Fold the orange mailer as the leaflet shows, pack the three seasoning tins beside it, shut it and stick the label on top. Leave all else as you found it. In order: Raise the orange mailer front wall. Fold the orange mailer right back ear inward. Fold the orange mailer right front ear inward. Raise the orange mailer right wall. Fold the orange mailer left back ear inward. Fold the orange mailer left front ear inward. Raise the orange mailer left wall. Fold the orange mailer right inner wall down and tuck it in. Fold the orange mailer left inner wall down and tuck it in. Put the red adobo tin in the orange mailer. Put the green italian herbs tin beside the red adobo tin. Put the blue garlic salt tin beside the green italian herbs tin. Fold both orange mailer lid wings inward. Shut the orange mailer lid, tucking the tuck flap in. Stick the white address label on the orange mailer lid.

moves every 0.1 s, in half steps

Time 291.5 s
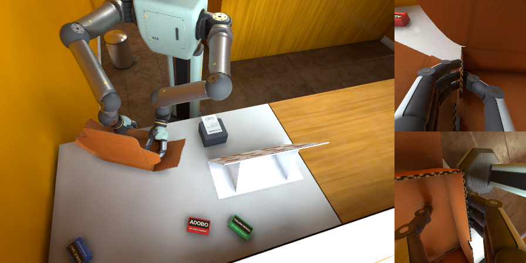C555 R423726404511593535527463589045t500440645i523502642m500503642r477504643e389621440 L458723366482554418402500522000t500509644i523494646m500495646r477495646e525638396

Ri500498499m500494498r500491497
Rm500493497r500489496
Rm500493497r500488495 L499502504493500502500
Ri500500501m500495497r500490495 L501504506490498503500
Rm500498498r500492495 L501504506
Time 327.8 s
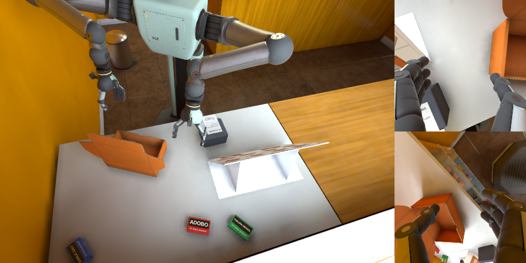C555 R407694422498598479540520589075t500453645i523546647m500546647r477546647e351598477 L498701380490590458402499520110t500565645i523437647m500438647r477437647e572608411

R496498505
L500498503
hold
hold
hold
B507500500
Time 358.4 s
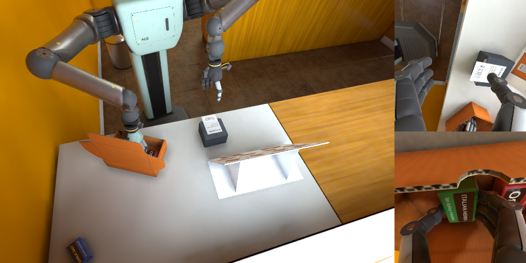C555 R432730373492594468597500477049t500466644i523533647m500533646r477533646e376621401 L526693443503599487542487410099t500559645i523442647m500443647r477443647e573592501

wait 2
Rt500517496i500491498m500491498r500490498
Rt500501500i500500501m500499500r500499500
Rt500499500i500501500m500501500r500501500
hold
Rt500500499i500501500m500501500r500501500
R498496503t500499500i500502500m500501500r500501500
R499466504t500496500i500506500m500505500r500505500
R500434507t500495500i500506500
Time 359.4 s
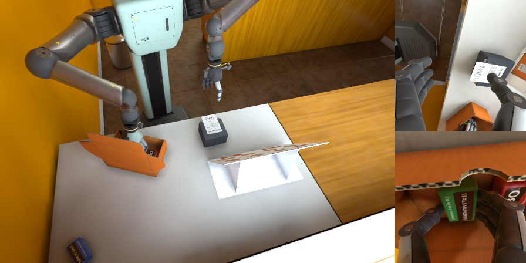C555 R432727373492595468597500477056t500462644i523536647m500536647r477536647e375620401 L526693443503599487542487410099t500559645i523442647m500443647r477443647e573593501

R501416508t500497500i500504500m500503500r500503500
R501414508500498500500i500501500e488456513
R501412506497492500500e488452516
R502410504495484504500e487452518
R503408502492474504500e487438525
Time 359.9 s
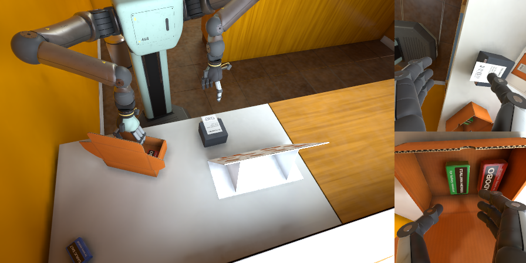C555 R432704374494594466599500483062t500459644i523540647m500539647r477539647e370608405 L526693444503599487542487410099t500559645i523442647m500443647r477443647e573593501

R504404501489466504500e479436532
R506402502488462506500e472450531
R504402501488460506500e469460532
R506402495486462505500e471450539
R506404492484464505500e473452540
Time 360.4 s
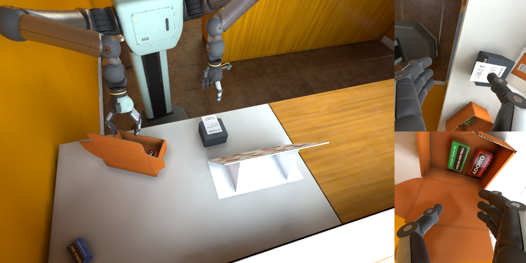C555 R434678373505589455598504518062t500459644i523540647m500539647r477539647e362593415 L526693444503599487542487410099t500559645i523442647m500443647r477443647e573593501

R507406488481468506500e478466533
R508408479478472506500e484476525
R509412464474478508500
R507422458470486507500
R505454474480494503500
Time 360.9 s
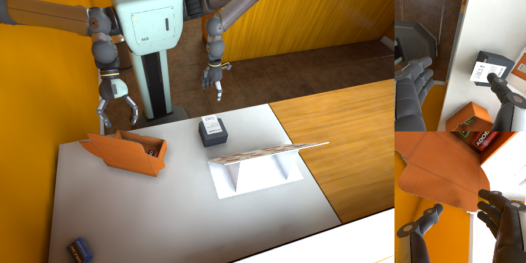C555 R437654365512578439591517539062t500459644i523540647m500539647r477539647e358586422 L526693444503599487542487410099t500559645i523442647m500443647r477443647e573593501

R503482492
hold
hold
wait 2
R499500502
R498500503
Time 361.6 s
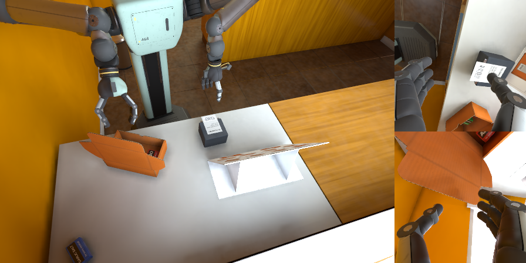C555 R437652363512576437591518539062t500459644i523540647m500539647r477539647e358585422 L526693444503599487542487410099t500559645i523442647m500443647r477443647e573593501

hold
hold
hold
B502497504
B508488517
B516476534
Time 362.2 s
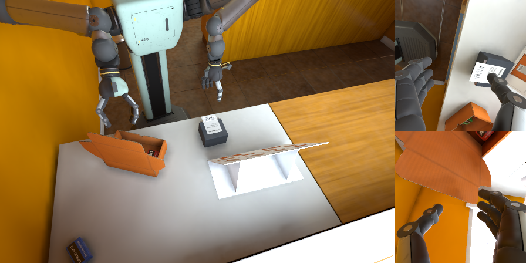C555 R439652363513576437590518540062t500459644i523540647m500539647r477539647e358586418 L527693444504599487544486411099t500559645i523442647m500443647r477443647e572593501

R498504493500500500500 B524466549
B530459559
R495502496 B532456564
B531458562
B526465553
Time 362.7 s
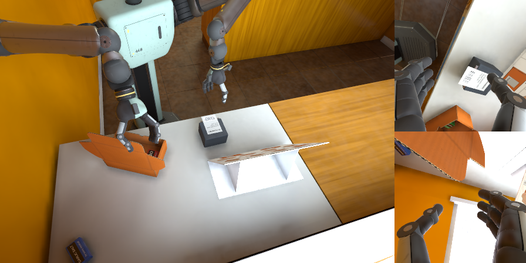C555 R462653340526577441579518559062t500459644i523540647m500539647r477539647e371586380 L530693439506599488562487422099t500559645i523442647m500443647r477443647e563593506

B520473541
B511484525
hold
hold
hold
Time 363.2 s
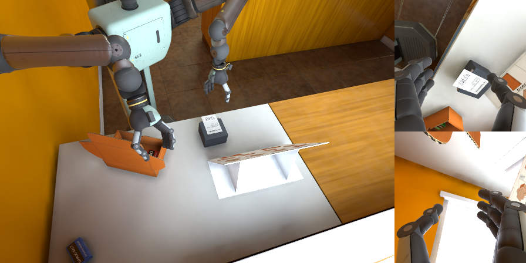C555 R472652336531576443574518565062t500459644i523540647m500539647r477539647e379585366 L533693439507599488568487428099t500559645i523442647m500443647r477443647e559593508

hold
hold
hold
hold
hold
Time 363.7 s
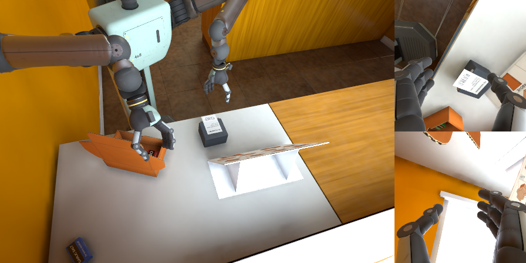C555 R472653335531576443574518565062t500459644i523540647m500539647r477539647e379586366 L533693439507599489568487428099t500559645i523442647m500443647r477443647e559593508

R473512470499490514500t500498501i500501500m500502500r500501500
R446528435497482530500t500495501i500504500m500505500r500505500
R435538420498478536500t500492500i500508500m500508500r500508500
R435536420498478536500t500490500i500510500m500510500r500511500e480522493
R435534422497478535500t500488500i500511500m500511500r500511500e486516495
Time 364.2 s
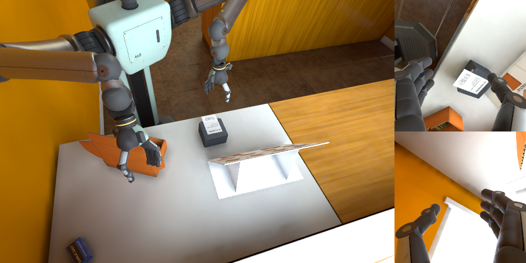C555 R459660319520582447557535575075t500453645i523547647m500546647r477546647e373592364 L533693439507599489568487428099t500559645i523442647m500443647r477443647e559593508

R438532426497476535500t500488500i500512500m500512500r500512500e492516494
R438534426497478535500t500487500i500512500m500512500r500512500e500514493
R437534424495478536500t500490500i500510500m500510500r500510500
R437534424495478536500
R436536425498476536500t500496500
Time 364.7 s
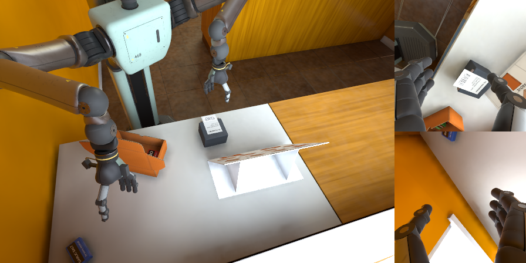C555 R442670298504585447525550583106t500438645i523562647m500562647r477562647e372596362 L533693439507599489568487428099t500559645i523442647m500443647r477443647e559593508

R436542432501474536500e507534483
R431546439504470535500e500546480
R426556448507466535500e493550482
R425562460512462534500e492544487
R424566471517462535500e497544488
